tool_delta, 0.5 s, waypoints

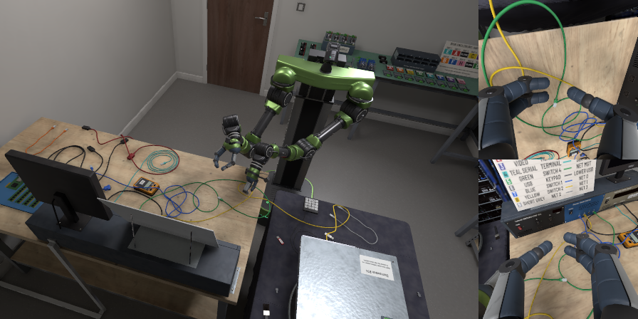R -9 966 917, -45 50 -74, -85 0 52, 17, tips 0 -18 145, 12 17 147, -12 16 147. L 140 1120 889, -12 97 -22, -45 -25 -85, 24, tips 0 21 129, 12 -20 130, -12 -20 130. Base. Camera 2107, 6 70 71, 100 -8 0

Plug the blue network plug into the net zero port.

R500500500500500500499i500501500m500500500 L500500500500500500501t500500500i500500500m500500500 B513370501
